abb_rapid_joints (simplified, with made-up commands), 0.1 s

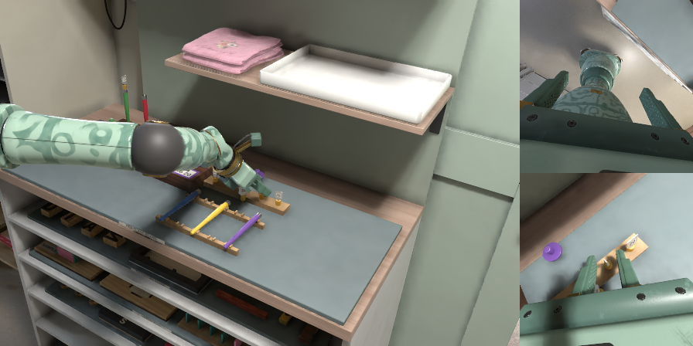R joints 58 92 -78 91 53 -53 -82, 429 -705 918, 42 -56 -71, -80 -60 1, 30. L joints 132 13 -87 100 164 -116 128, 349 -2 1213, 0 0 -100, 0 -100 0, 110. Torso joints 325. Base. Camera -634 -789 1609, 85 7 -52, 11 -99 5
T_ROB_R: MoveAbsJ [58.2,91.8,-77.7,90.9,53.3,-52.8,-82.2], v10, fine, tool0;
T_ROB_R: g_MoveTo 30.5;
T_ROB_L: MoveAbsJ [132.3,13.1,-86.7,100.0,164.0,-115.9,128.0], v10, fine, tool0;
T_ROB_L: g_MoveTo 110.0;
Set_torso [324.6];
Set_base [0.0,0.0,0.0];

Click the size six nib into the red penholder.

T_ROB_R: MoveAbsJ [58.2,91.9,-77.7,91.0,53.4,-52.7,-82.4], v20, fine, tool0;
T_ROB_R: g_MoveTo 0.5;
Set_base [-0.1,-0.1,0.0];
